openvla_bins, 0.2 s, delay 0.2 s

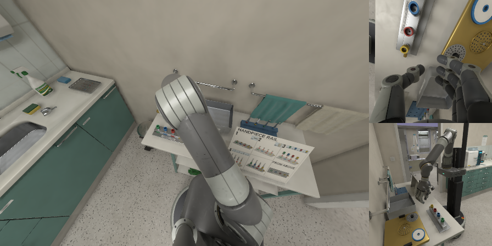R -17 -60 907, 10 47 88, -4 -88 48, 27, tips 0 -26 176, 30 24 178, 0 24 178, -30 24 178. Base. Camera 904, 0 -57 -82

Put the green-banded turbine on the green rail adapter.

170 120 124 129 123 106 46 128 128 128 128 128 128 128 128 128 128 128 128 128 128 128
